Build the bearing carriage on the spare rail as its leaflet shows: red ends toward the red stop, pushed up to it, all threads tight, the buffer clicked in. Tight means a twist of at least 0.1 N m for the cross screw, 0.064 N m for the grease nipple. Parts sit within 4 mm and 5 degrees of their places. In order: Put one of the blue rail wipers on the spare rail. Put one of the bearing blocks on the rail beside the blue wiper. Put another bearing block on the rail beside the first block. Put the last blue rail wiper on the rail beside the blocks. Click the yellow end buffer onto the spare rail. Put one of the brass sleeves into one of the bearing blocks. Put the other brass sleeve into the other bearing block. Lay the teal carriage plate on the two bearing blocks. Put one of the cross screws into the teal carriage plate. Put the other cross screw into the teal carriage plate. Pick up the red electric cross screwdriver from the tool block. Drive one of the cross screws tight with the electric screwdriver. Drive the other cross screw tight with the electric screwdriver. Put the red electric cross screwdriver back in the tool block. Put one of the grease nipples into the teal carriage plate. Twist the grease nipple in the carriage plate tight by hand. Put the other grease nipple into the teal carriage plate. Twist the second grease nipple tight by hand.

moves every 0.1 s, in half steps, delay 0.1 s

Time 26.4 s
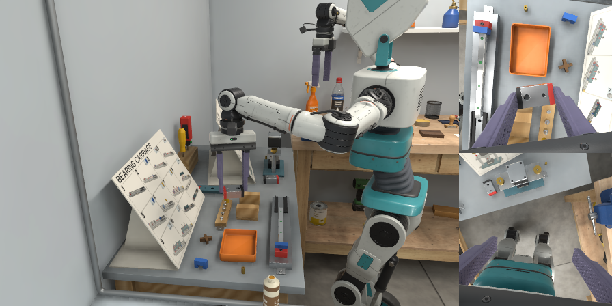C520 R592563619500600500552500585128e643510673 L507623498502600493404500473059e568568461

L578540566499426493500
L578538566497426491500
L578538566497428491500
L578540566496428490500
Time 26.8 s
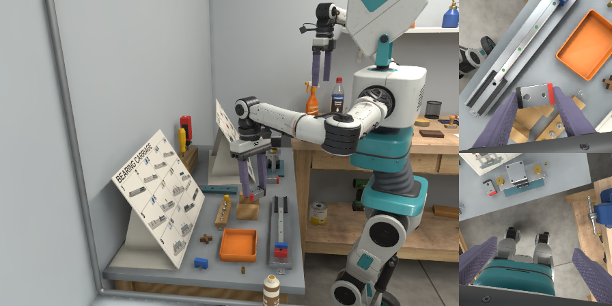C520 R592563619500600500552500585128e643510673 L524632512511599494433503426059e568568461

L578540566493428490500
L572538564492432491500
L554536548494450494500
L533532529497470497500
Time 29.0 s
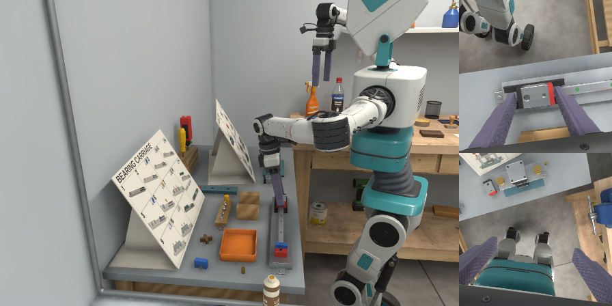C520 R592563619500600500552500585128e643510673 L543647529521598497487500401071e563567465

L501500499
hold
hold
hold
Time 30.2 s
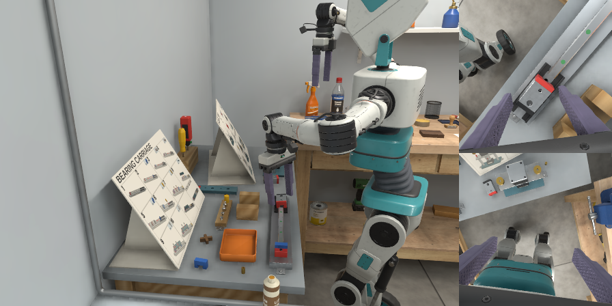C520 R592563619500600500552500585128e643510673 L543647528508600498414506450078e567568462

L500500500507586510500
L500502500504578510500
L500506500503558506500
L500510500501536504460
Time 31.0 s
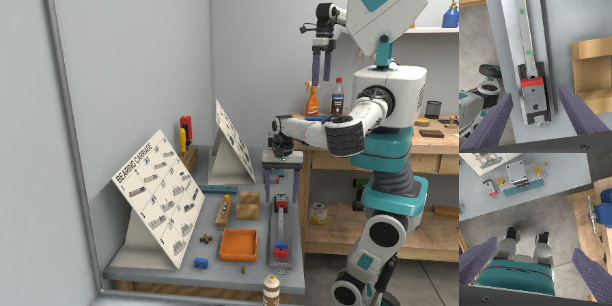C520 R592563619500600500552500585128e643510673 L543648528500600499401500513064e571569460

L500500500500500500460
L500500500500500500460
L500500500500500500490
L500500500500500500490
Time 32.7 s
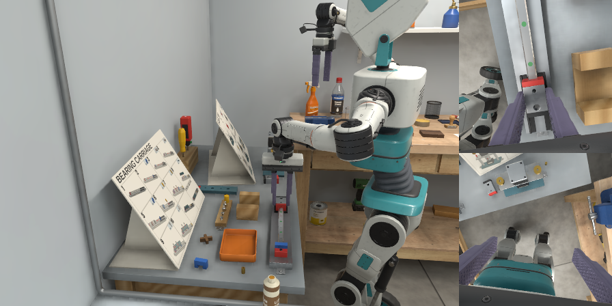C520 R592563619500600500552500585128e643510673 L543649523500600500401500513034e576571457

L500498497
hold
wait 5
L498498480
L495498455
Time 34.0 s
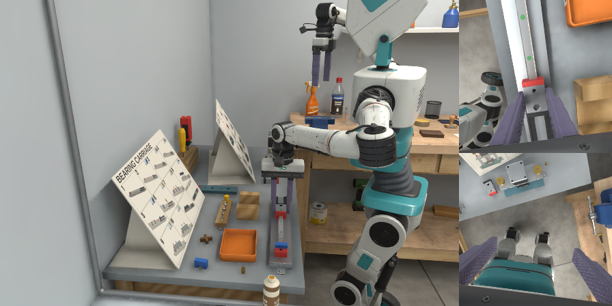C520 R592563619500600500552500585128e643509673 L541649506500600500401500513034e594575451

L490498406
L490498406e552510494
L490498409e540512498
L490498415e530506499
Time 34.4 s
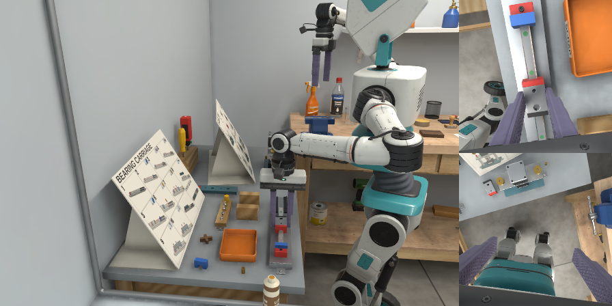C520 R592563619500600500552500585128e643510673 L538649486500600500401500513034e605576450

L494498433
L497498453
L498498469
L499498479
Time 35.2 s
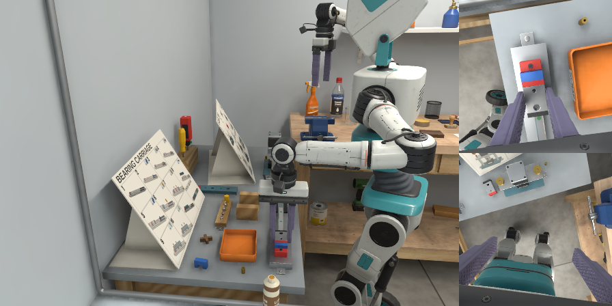C520 R592563619500600500552500585128e643510673 L536649470500600500401500513034e609576449

L501498499499500499518
hold
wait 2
L500498500
hold
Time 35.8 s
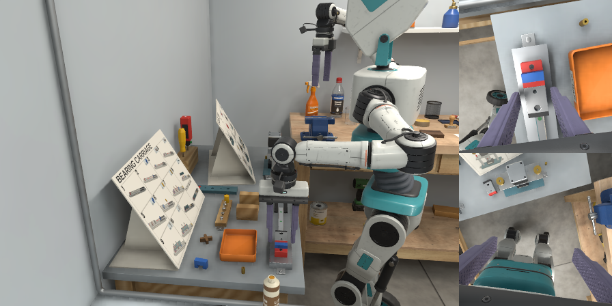C520 R592563619500600500552500585128e643510673 L537648470500600500401500512052e608576449

hold
hold
hold
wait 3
L499502501
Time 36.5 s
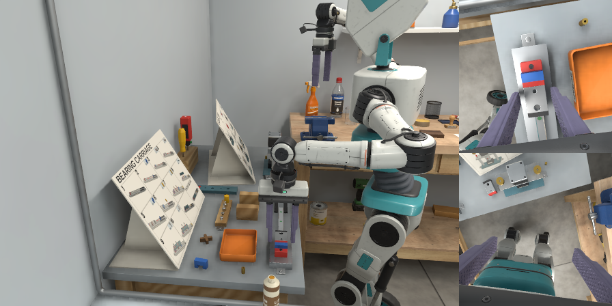C520 R592563619500600500552500585128e643510673 L536648470500600499401500513052e608576449

hold
L500500500
hold
L500496500
L500478500
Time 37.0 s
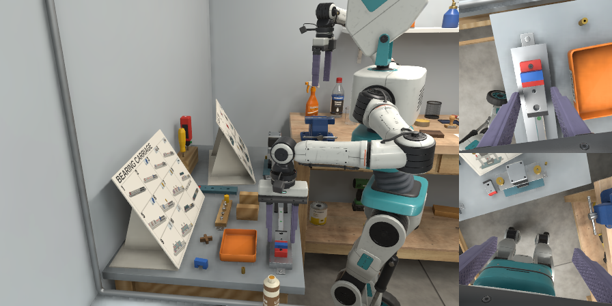C520 R592563619500600500552500585128e643510673 L536648470500600499401500513052e608576449

L500460506500496500504e503506500
L501458533500486500500
L500466561500474500500
L500478578500468500500
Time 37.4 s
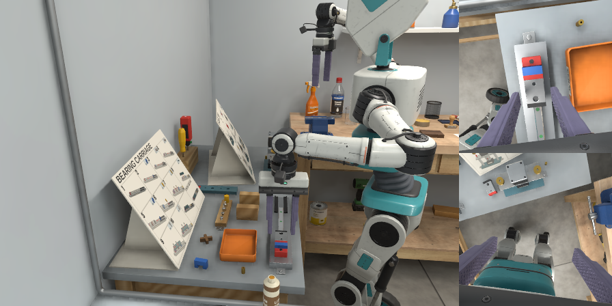C520 R592563619500600500552500585128e643510673 L536641475500600500400500505056e606576449

L500490583500464500500
L500498586500464500500e452496505
L500500586501464499500e446500508
L500500586503464500500
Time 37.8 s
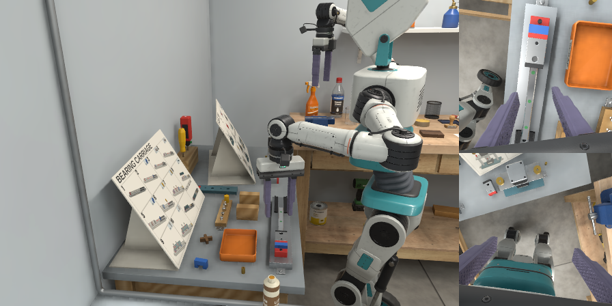C520 R592563619500600500552500585128e643510672 L536639494500600499402499478056e595575451

L500500586501464501500
L500500586500462500500
L500500586501462499500
L500500586503464500500
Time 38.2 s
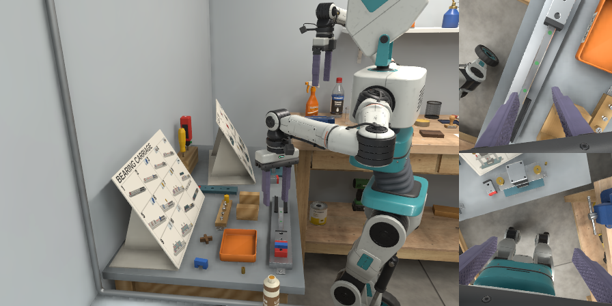C520 R592563619500600500552500585128e643510672 L536639513500600499412499452056e580571455

L500500586501464501500
L500500586501464501500
L500500586503462500500
L500498586503462500500
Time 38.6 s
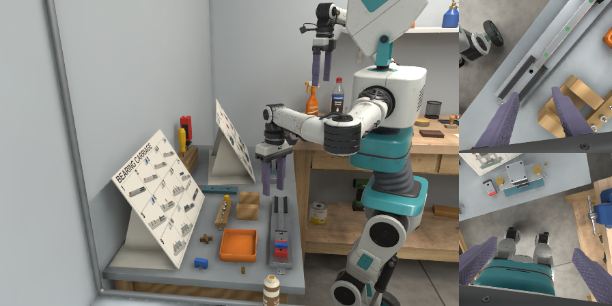C520 R592563619500600500552500585128e643510672 L536639530500600499426499432056e567568462

L500500586501464501500e431476564
L500502586500464500500
L500502586500464500500
L500504586501464501500
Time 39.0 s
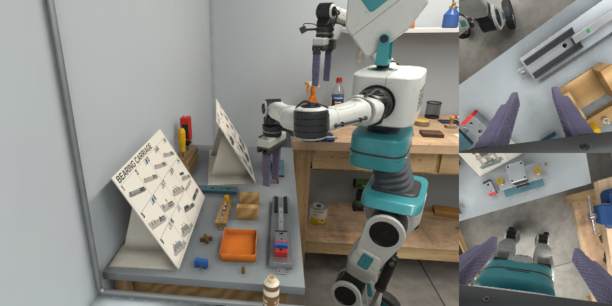C520 R592563619500600500552500585128e643509673 L537639551500600499451499413056e547562481

L500504586503464500500
L500506586503464500500
L500508586501462501500e463490583
L499508585501464501500e469492586
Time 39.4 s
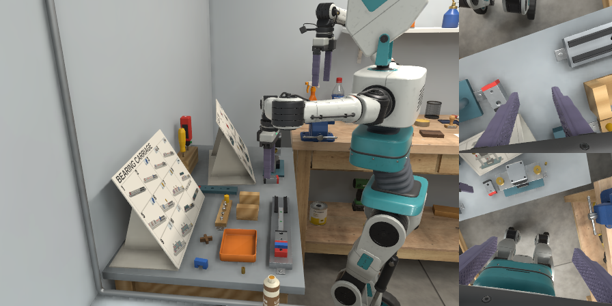C520 R592563619500600500552500585128e643510672 L537640571500600499477499403056e537561499

L499508579501466501500e476500579
L500518561501474501500e485502559
L499524537503484500500
L500516517
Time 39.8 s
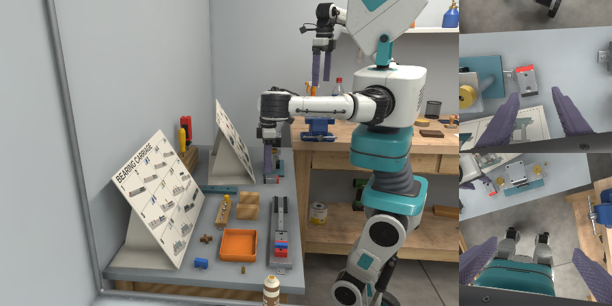C520 R592563619500600500552500585128e643510672 L537643586500600499500499400056e534561513

hold
hold
hold
L499520499
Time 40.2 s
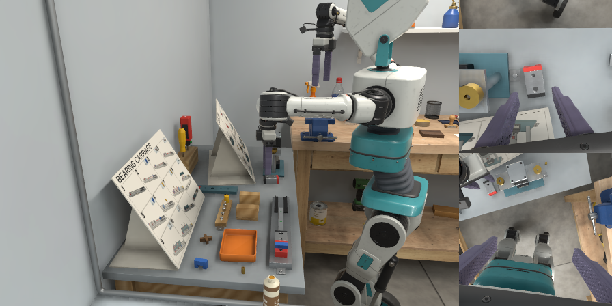C520 R592563619500600500552500585128e643510672 L537645587500600500501500400056e534562513

L501538499499502501500
L501544499
L500538500500500500500
L500522500
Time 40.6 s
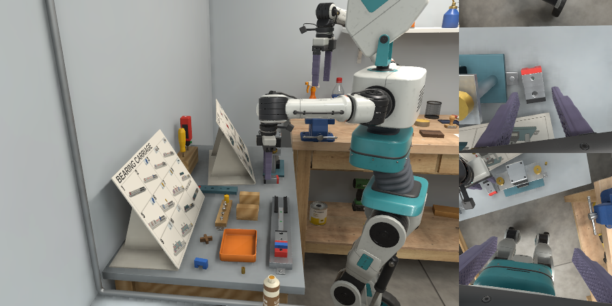C520 R592563619500600500552500585128e643510672 L537652587500600499501499400056e533566515

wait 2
L500500500500500500460
L500500500500500500460
L500500500500500500460
hold
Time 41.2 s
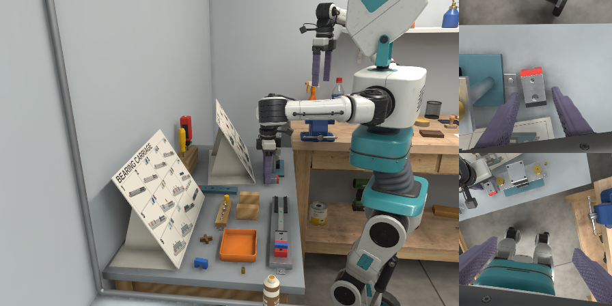C520 R592563619500600500552500585128e643510672 L537654587500600500501500400056e533566515

L500500500500500500460
L500500500500500500466
hold
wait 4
L500478500
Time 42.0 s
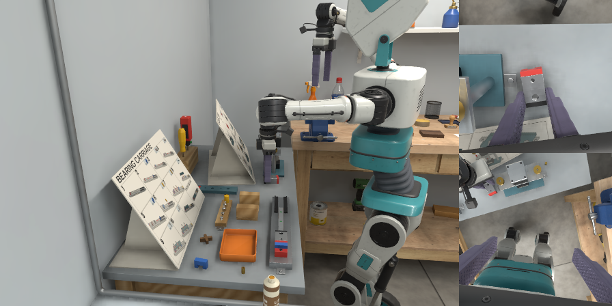C520 R592563619500600500552500585128e643510672 L537654587500600499501499400034e533566515

L501456496500504500500
L503438475500524500500
L507434449499544499500
L508450431499560499500
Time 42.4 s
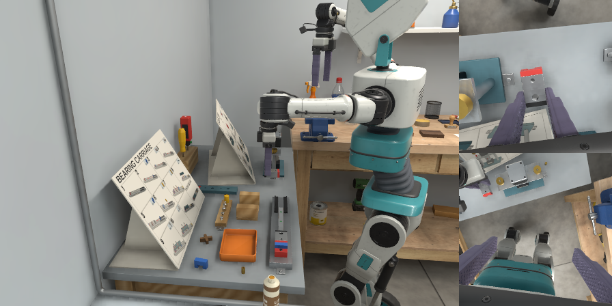C520 R592563619500600500552500585128e643510672 L538642581499600500483499401034e535561508

L510472421499570499500
L510488418499572499500e533498419
L511496417499574499500e540502414
L513498418499574499500e545508417
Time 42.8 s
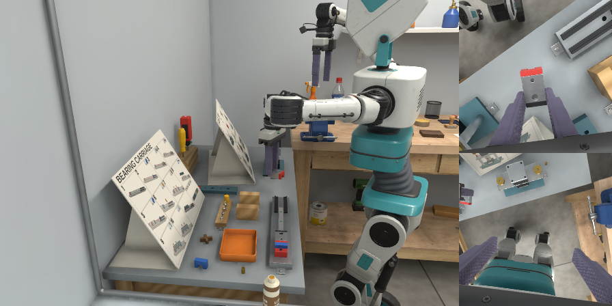C520 R592563619500600500552500585128e643510673 L540638563499600500434499425034e542561489

L513500418499574499500e551516420
L510500418499574499500e558514425
L510502418499572499500
L511508420499572499500
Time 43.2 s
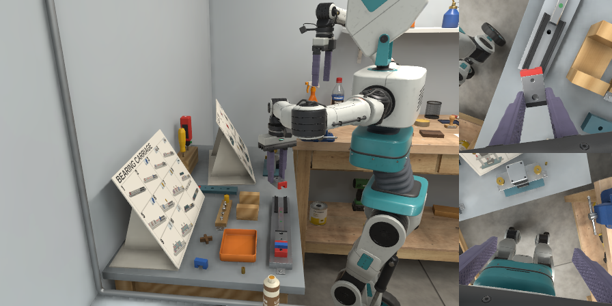C520 R592563619500600500552500585128e643510673 L542639545500600500404500472034e556565471

L510514424499570499500
L508526445499552499500
L505532468497530500500
L502520484499514501500
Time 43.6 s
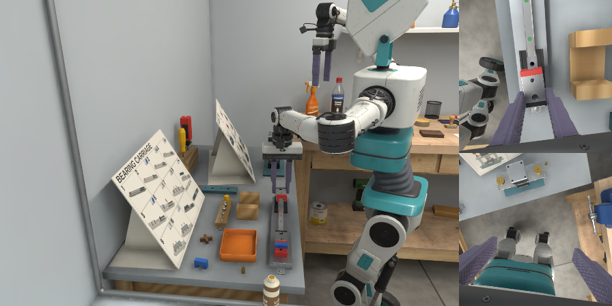C520 R592563619500600500552500585128e643510673 L544644533500600500401500511034e567568462

hold
hold
hold
L500508503
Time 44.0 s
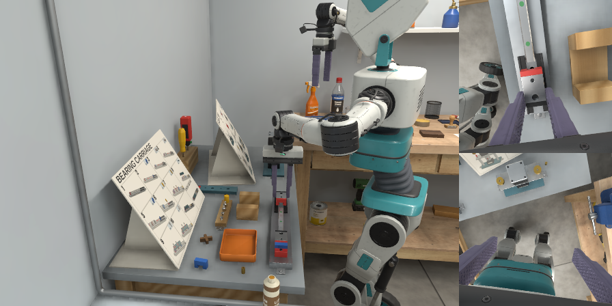C520 R592563619500600500552500585128e643510672 L544645532500600500401500512034e568569461

L500516503
L499516496
L500510489
L499504484
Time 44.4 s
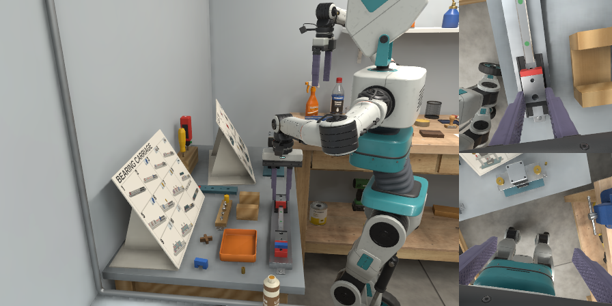C520 R592563619500600500552500585128e643510672 L544648531500600500401500512034e568569461

L499500482
L498500480
L497500483
L499500487
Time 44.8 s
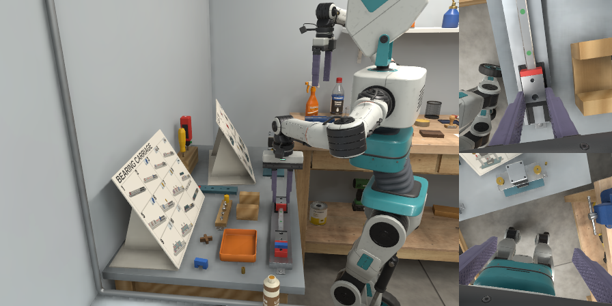C520 R592563619500600500552500585128e643510672 L543648527500600500401500512034e572570459

L500502494
hold
hold
L499502482
L496502462
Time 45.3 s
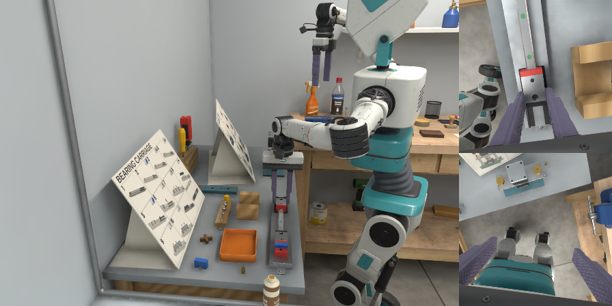C520 R592563619500600500552500585128e643510673 L543648526499600500401499513034e575570457

L493500438
L491500422
L490500415e573512477
L490500415e565514484
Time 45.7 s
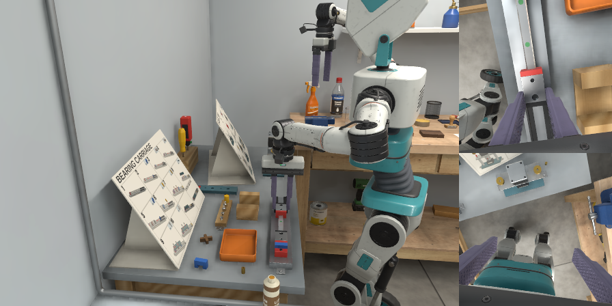C520 R592563619500600500552500585128e643510673 L541648512500600501401499512034e589572452

L490500418e558510488
L491500425e544506494
L494500442
L496500462
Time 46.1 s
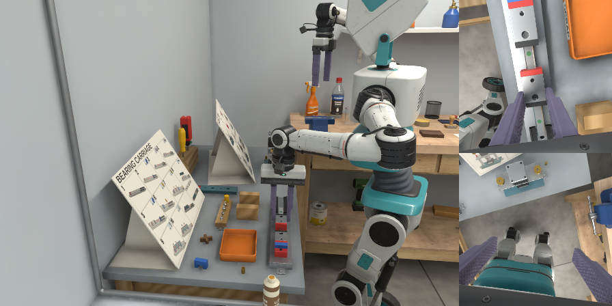C520 R592563619500600500552500585128e643510673 L539648495500600501401500512034e600574450

L498500474
L498500480
L499500487
hold
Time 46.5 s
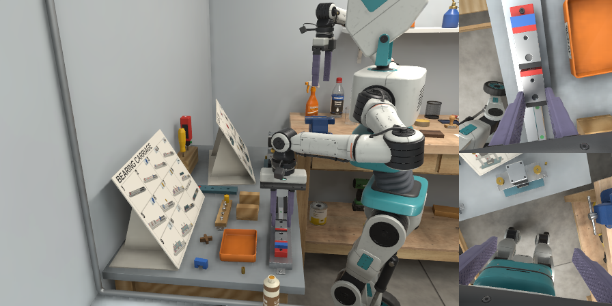C520 R592563619500600500552500585128e643510673 L539648489500600500401500513034e602573449

hold
L500500497499498499518
hold
hold
